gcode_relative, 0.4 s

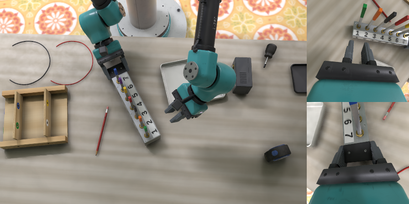R 672 -74 28, 76 34 -56, 41 -91 0, 60. L 871 110 126, 30 -64 -70, -91 -42 0, 24. Camera 1185 68 1140, -33 -2 -94, 5 100 -3

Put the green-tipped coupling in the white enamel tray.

T1 G91 G1 X0.0 Y-0.1 Z0.0 A0.0 B0.0 C0.0 S49.9
T2 G91 G1 X15.7 Y-34.5 Z-8.6 A0.0 B0.0 C-0.5 S23.6
